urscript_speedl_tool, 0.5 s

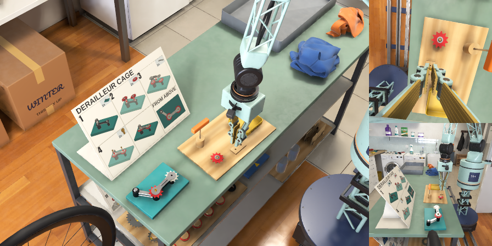R 197 1306 1025, -1 100 0, -72 0 70, 6. Camera 1385, 1 77 64, 100 -1 0

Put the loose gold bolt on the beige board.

speedl(in_tool([-0.004, -0.001, 0.028, 0.00, 0.01, 0.04]), a=5)
rq_move(254)
